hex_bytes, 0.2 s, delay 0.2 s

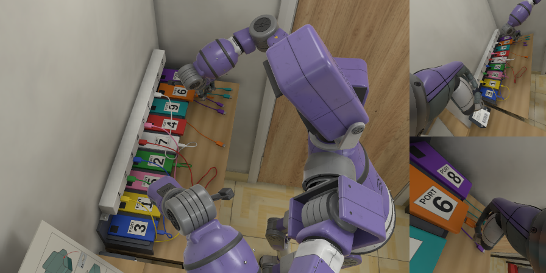R 9 1168 1016, 19 97 -11, 32 5 94, 0, tips 18 38 107, 19 52 108, 6 45 65, -10 42 58. L -70 815 379, 0 100 0, 58 0 -82, 5, tips 17 -32 106, 18 -62 108, 6 -43 74, -10 -41 66. Base. Camera 2078, 0 82 58, 100 0 0

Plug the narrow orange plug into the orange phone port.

8288018187D7810813FFF800800800800800800800800800800800800800800800800800800F27800800800800800800800800800800800800800800800
